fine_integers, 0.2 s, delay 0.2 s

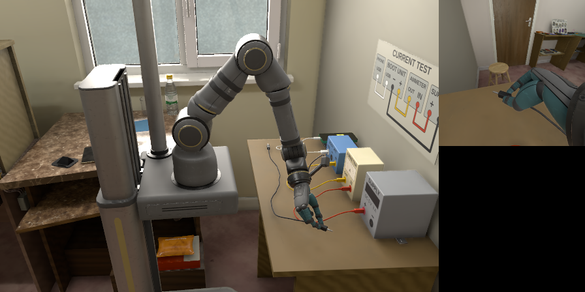R 380 -191 62, 50 -45 -74, -65 -76 2, 0, tips 13 31 103, 13 49 104, 6 37 53. Base. Camera 78 -905 693, 5 88 -47, 100 -7 -3
37965,-19051,6218,25405,-9282,9696,8,1288,3052,10312,1340,4894,10392,565,3747,5287,0,0,0

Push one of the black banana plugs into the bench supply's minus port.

43375,-17364,5609,27595,-5014,10668,0,1518,4864,9499,1720,3068,9534,564,3748,5277,-7,-1,0
